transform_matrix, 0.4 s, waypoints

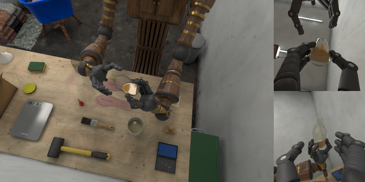R 622 -111 360, 38 77 52, 92 -32 -20, 87, tips 0 -53 145, 23 52 147, 0 52 147, -23 52 147. L 649 -25 362, -8 -69 72, 99 -11 0, 50, tips 0 36 145, 23 -17 146, 0 -32 146, -23 -26 146. Camera 916 24 936, -42 -4 -91, -20 98 4
right matrix: -0.012 0.924 0.382 0.622 -0.556 -0.324 0.766 -0.111 0.831 -0.203 0.518 0.360; gripper: 0.087; thumb: 0.000 -0.053 0.145; index: 0.023 0.052 0.147; middle: 0.000 0.052 0.147; ring: -0.023 0.052 0.147
left matrix: -0.086 0.993 -0.077 0.649 -0.717 -0.115 -0.688 -0.025 -0.692 -0.004 0.722 0.362; gripper: 0.050; thumb: 0.000 0.036 0.145; index: 0.023 -0.017 0.146; middle: 0.000 -0.032 0.146; ring: -0.023 -0.026 0.146

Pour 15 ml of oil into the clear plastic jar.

right matrix: -0.004 0.926 0.379 0.625 -0.566 -0.314 0.762 -0.106 0.824 -0.211 0.525 0.365; gripper: 0.077; thumb: 0.000 -0.048 0.145; index: 0.023 0.047 0.147; middle: 0.000 0.047 0.147; ring: -0.023 0.047 0.147
left matrix: -0.086 0.993 -0.076 0.649 -0.717 -0.115 -0.688 -0.027 -0.692 -0.004 0.722 0.362; gripper: 0.035; thumb: 0.000 0.017 0.140; index: 0.023 -0.009 0.144; middle: 0.000 -0.022 0.144; ring: -0.023 -0.013 0.143
